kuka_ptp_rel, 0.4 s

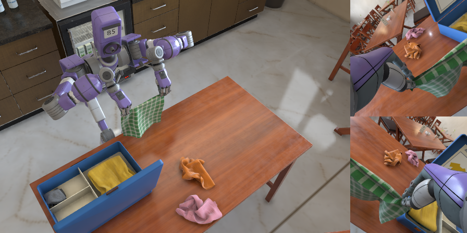R joints 141 45 -68 122 81 -99 68, 478 -107 256, 0 0 -100, 99 11 0, 0, tips 16 36 125, 21 48 125, 4 47 125, -12 47 122. L joints 152 50 -82 123 85 -90 67, 478 117 255, 0 0 -100, -99 12 0, 0, tips 17 -38 125, 21 -53 126, 3 -49 127, -13 -47 121. Torso joints 260. Base. Camera 1441 -579 1486, -49 41 -77, 61 79 3

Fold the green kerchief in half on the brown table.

R: PTP_REL {A1 -0.47, A2 -0.10, A3 -0.30, A4 -0.23, A5 -0.65, A6 0.39, A7 -0.19}
L: PTP_REL {A1 -0.50, A2 -0.02, A3 -0.25, A4 -0.24, A5 -0.60, A6 0.37, A7 -0.23}
L: GRIP(0.2)
